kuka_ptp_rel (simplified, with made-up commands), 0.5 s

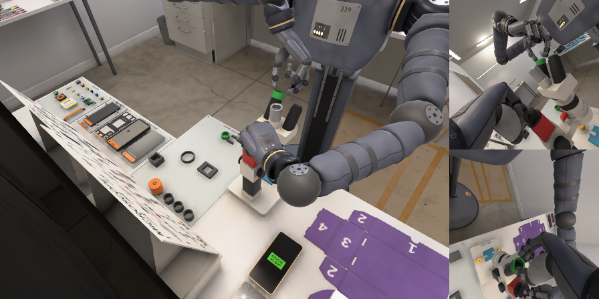R joints 102 33 -83 124 96 -67 -27, 400 -8 330, 44 -8 -90, -35 90 -25, 21, tips 15 29 124, 24 64 126, 6 65 125, -10 40 66, -22 39 59. L joints 72 14 -61 47 133 -97 -93, 557 6 261, -27 -52 -81, 50 65 -57, 0, tips 21 -44 80, 18 -45 124, 6 -44 74, -10 -40 66, -22 -39 60. Torso joints 741. Base. Camera 942 232 754, -50 -42 -75, -59 80 -5

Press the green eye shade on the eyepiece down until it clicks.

R: PTP_REL {A1 -0.13, A2 1.22, A3 -0.15, A4 3.81, A5 -5.37, A6 1.86, A7 1.52}
R: GRIP(0.3)
R: SET_thumb({thumb_x 1.6, thumb_y 14.7, thumb_z -4.9})
R: SET_index({index_x -1.8, index_y -9.5, index_z -3.2})
R: SET_middle({middle_x -0.5, middle_y -9.2, middle_z -2.8})
R: SET_ring({ring_x -0.1, ring_y 0.3, ring_z -2.7})
R: SET_little({little_x 0.4, little_y 0.0, little_z -1.0})
L: PTP_REL {A1 -0.01, A2 0.03, A3 0.00, A4 0.08, A5 0.00, A6 0.03, A7 0.03}
L: SET_index({index_x -0.8, index_y -1.1, index_z 0.6})
